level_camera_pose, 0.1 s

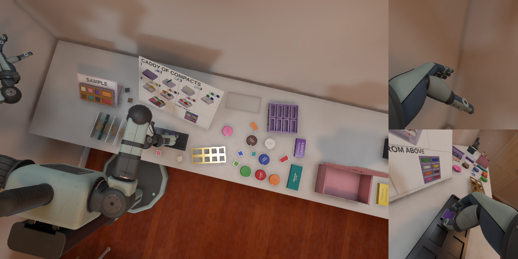R -124 1213 122, 7 94 33, 98 0 -22, 12, tips 13 22 105, 13 56 105, 5 38 52, -9 37 46. L -705 843 440, 40 31 86, 77 40 -51, 81, tips 13 10 103, 18 -89 104, 3 -89 105, -11 -90 102. Base. Camera 1239, -1 99 12, 100 1 0
R469803280507594533598500478012t500500500i500500500m500500500r500500500 L324711360540531586577540449081t500500500i500500500m500500500r500500500 B500500500

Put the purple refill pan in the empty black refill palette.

R469803281507594533598500478010t500499500i500501500 L324711360540532586576540449081
